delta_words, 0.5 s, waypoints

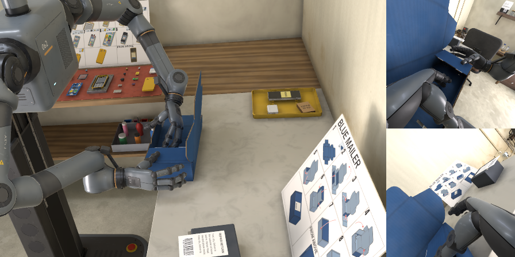R -150 805 1033, 75 9 65, 65 -1 -76, 96, tips 21 -16 121, 28 94 127, 6 107 125, -18 107 121. L -205 833 1218, -70 60 -39, -60 -19 78, 96, tips 15 20 118, 29 -106 123, 6 -107 124, -18 -106 121. Base. Camera 1686, -5 55 83, 100 10 0

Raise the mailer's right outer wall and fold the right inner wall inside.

R right 2 down 5 near 2 tipnear 1 cw 1 close 7t488506501i501512497m500500500r500500500 L up 1 near 1 tipaway 1 ccw 2 tipleft 1t497496501i500500500m500500500r500500501 B500500500
